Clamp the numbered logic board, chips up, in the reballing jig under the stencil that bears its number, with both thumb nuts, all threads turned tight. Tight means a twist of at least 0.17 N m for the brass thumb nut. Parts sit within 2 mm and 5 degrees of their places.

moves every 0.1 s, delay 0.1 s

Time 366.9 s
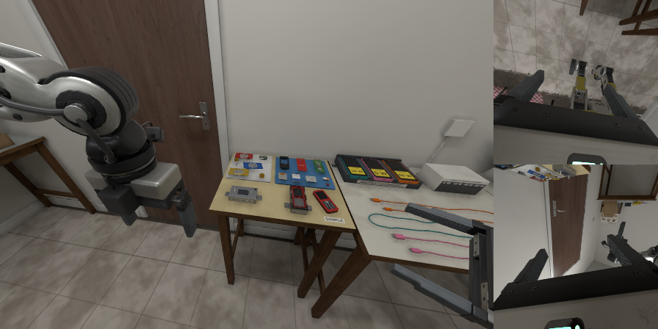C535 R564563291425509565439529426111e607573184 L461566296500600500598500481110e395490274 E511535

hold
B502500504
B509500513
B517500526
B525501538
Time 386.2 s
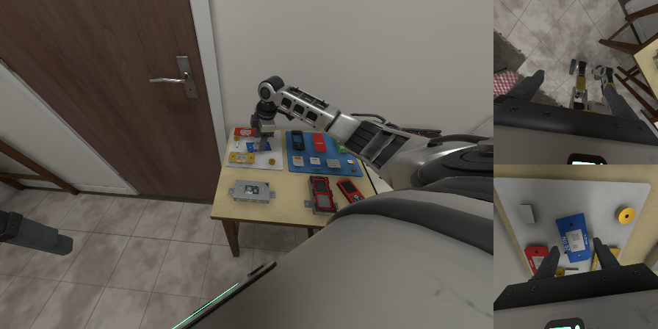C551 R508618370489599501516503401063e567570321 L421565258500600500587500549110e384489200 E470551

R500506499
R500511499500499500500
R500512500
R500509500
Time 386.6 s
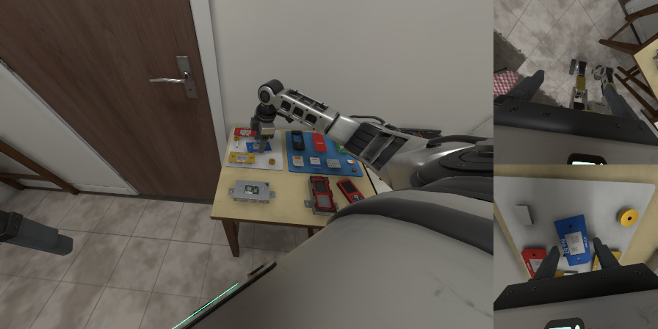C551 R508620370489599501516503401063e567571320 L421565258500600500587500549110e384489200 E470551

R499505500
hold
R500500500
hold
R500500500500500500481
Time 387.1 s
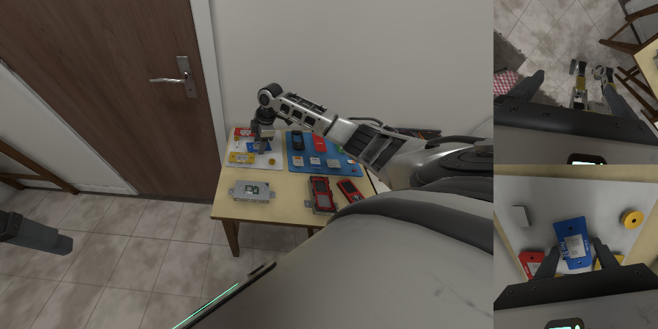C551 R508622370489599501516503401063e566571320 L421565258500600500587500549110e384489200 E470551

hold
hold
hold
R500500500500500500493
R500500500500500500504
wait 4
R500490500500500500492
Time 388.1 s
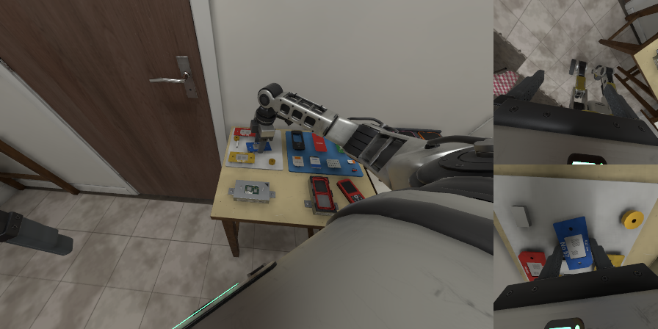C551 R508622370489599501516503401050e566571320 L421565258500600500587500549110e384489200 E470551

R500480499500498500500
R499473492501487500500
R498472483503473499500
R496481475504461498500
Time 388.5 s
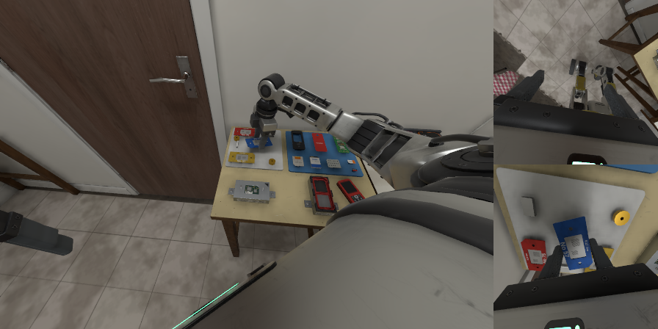C551 R508613367489599501530504405050e568569321 L421565258500600500587500549110e384489200 E470551

R496493470504453497500e511492500
R495499469503450498500
R495499469503450498500
R496500468503450498500
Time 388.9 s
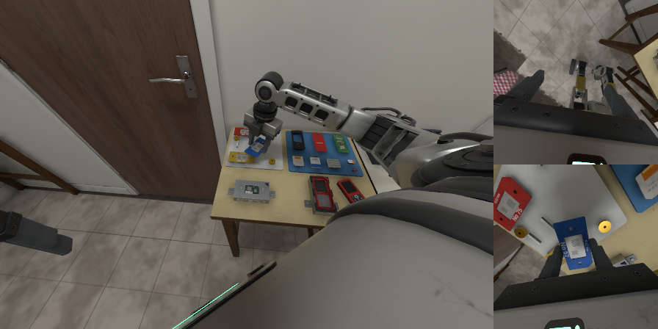C551 R505610355492600501585508448050e572566321 L421565258500600500587500549110e384489200 E470551

R496500468502450498500
R495499469502450498500
R495499469502449498500
R495499469502449498500
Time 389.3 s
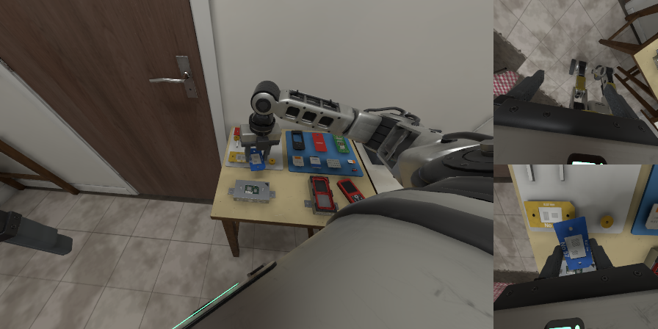C551 R503609340495600500597505523050e575564320 L421565258500600500587500549110e384489199 E470551

R495499469501450498500
R495499469501450499500
R495500469501450499500
R496503472500454499500
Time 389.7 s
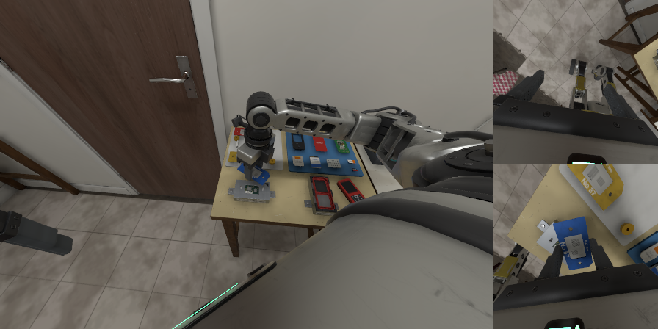C551 R501609327497600499554502584050e574564321 L421565258500600500587500549110e384489199 E470551

R497507476500462499500e495500502
R498511486500478499500e497501501
R499513496500492500500
R500509500
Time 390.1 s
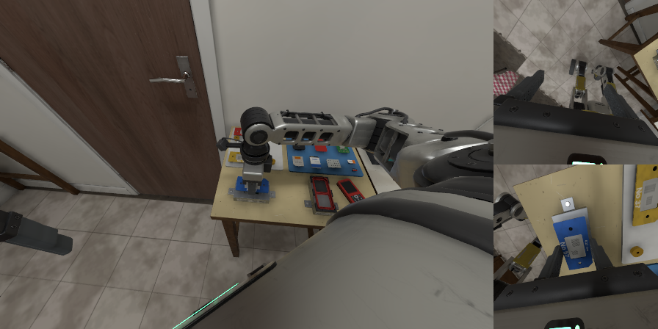C551 R500613318499600499510501599050e572565322 L421565258500600500587500549110e384489200 E470551

R500503500
R500500500500501500500
R500500500
hold
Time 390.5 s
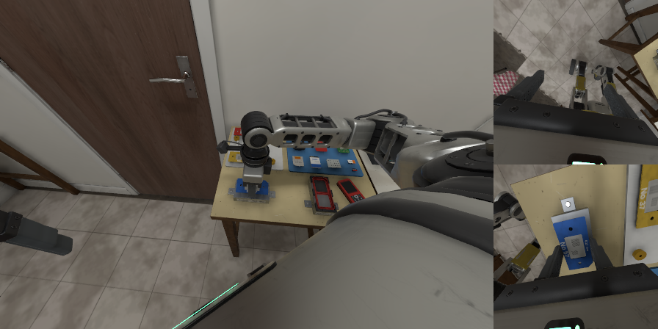C551 R500614318499600499510502599050e572565321 L421565258500600500587500549110e384489200 E470551

R500501501
R500503501
R500505500
R500506500
R500504500
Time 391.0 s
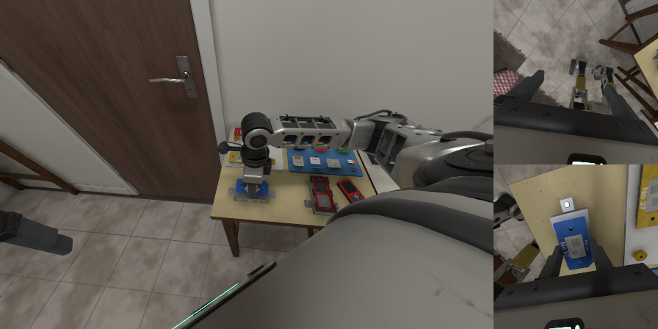C551 R500616319499600499510502599050e572566321 L421565258500600500587500549110e384489200 E470551

hold
hold
R500504500
R500508500
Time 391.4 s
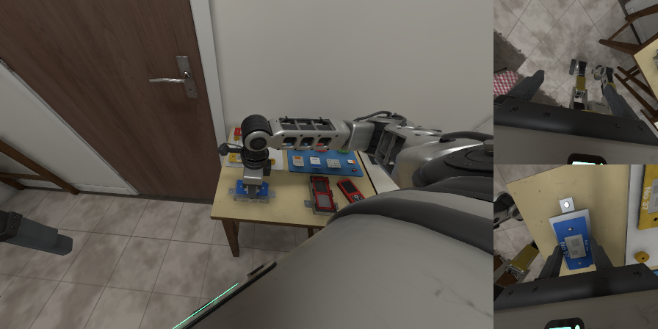C551 R500617319499600499510502599050e572566321 L421565258500600500587500549110e384489200 E470551

R500506500
hold
hold
R500501500500500500511
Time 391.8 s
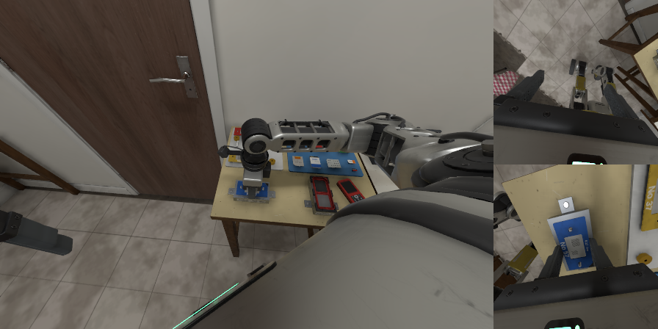C551 R500619319499600499510501599050e572567320 L421565258500600500587500549110e384489200 E470551

hold
hold
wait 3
R500497500
R500490501
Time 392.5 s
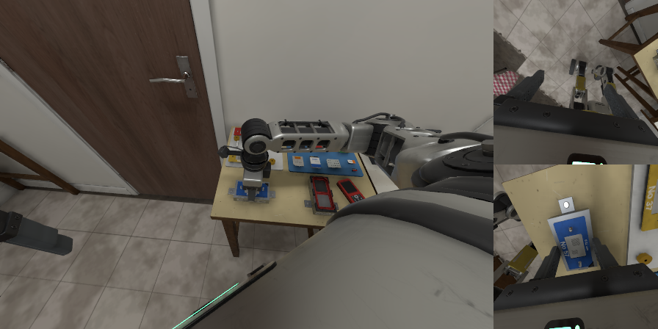C551 R500619319499600499510501599060e572567320 L421565258500600500587500549110e384489200 E470551

R500485501
R500485500
R500489499
R500495500
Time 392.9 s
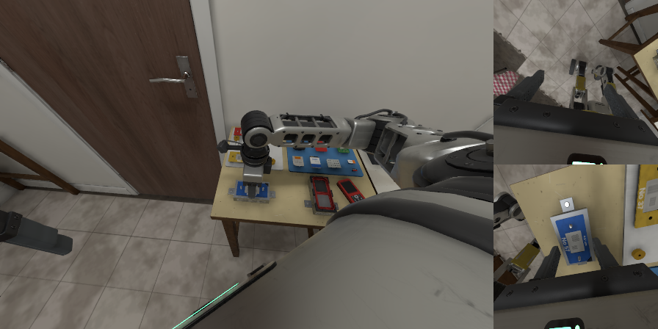C551 R500613319499600499510501599061e572565321 L421565258500600500587500549110e384489200 E470551

hold
hold
hold
R507500511500490500478
R515499524500478500500
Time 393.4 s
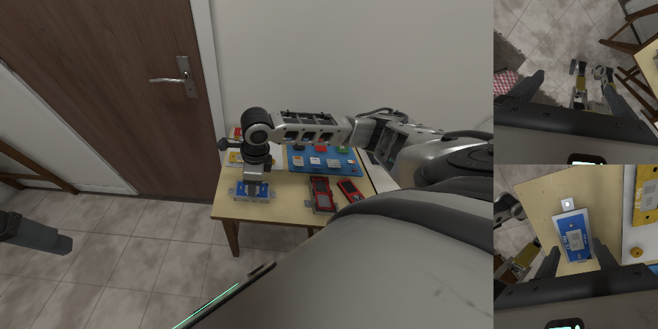C551 R500612319499600499510501599061e572565322 L421565258500600500587500549110e384489200 E470551

R521499535501468500500
R525499540501461500500
R528499543501458500500
R528500543501459500500
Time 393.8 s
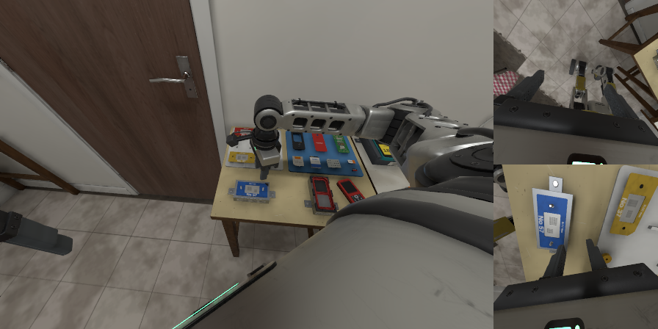C551 R508612332500600499466501594039e580558321 L421565258500600500587500549110e384489200 E470551

R523505536501465500500
R517510527501474499500
R509513514501485499500
R503513504
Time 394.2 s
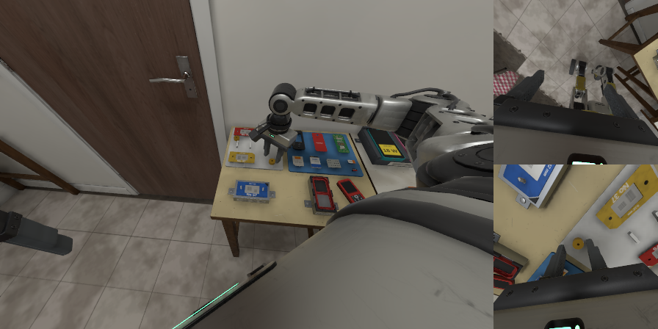C551 R519614348500600500424500565039e584553319 L421565258500600500587500549110e384489200 E470551

R500508500
hold
hold
hold
R499507500
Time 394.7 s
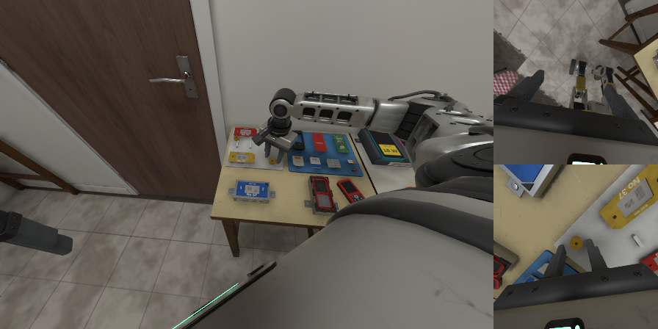C551 R519617349500600500421500561039e584554319 L421565258500600500587500549110e384489200 E470551

R499513500
R499513500
R500510500
R500506500
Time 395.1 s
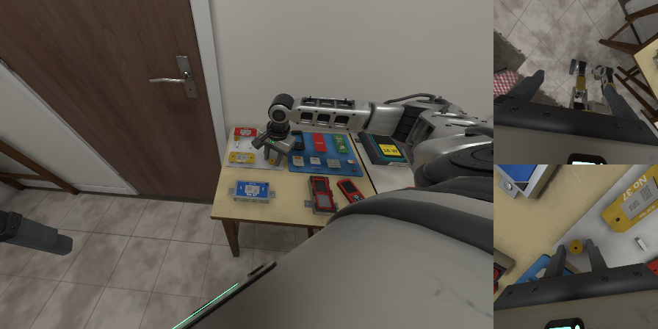C551 R519621349500600500421500561039e583556319 L421565258500600500587500549110e384489200 E470551

hold
hold
hold
R500500500500500501480
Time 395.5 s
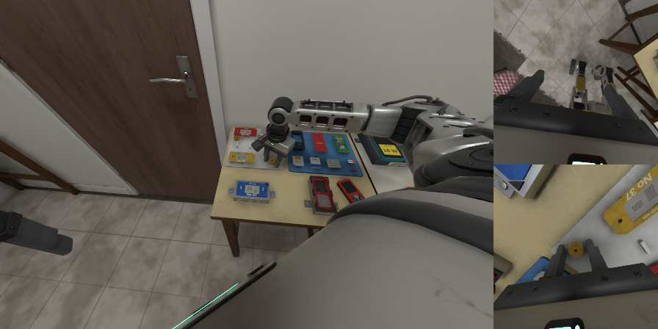C551 R519623349500600500421500561039e583556319 L421565258500600500587500549110e384489200 E470551

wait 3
R500500500500500500493
hold
hold
R500490500
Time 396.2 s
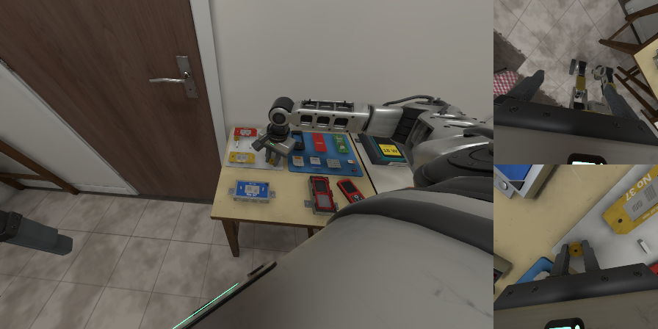C551 R519623349499600500421499561024e584556318 L421565258500600500587500549110e384489200 E470551

R500480499500498500500
R498471495500490499500
R496468488499479499500
R493477481500465500500
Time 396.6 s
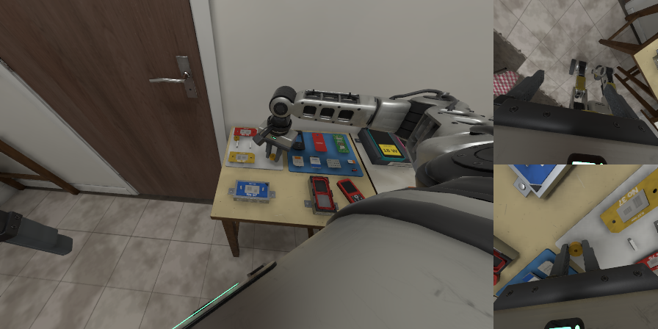C551 R518613347500600500415500552024e584554319 L421565258500600500587500549110e384489200 E470551

R491490475500455500500
R491497473500451500500
R491499473500450500500
R491499473500450500500e497497503
